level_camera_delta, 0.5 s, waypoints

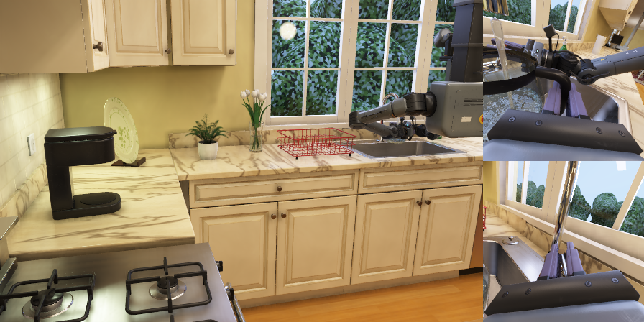R 1074 465 2817, -82 -10 56, 55 -42 72, 16. L 1123 472 2591, 71 13 70, 71 -3 -71, 16. Base. Camera 589, 0 25 97, 100 0 0

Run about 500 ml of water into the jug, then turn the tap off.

R500502500500500500485 L500499500501500501484 B500500500
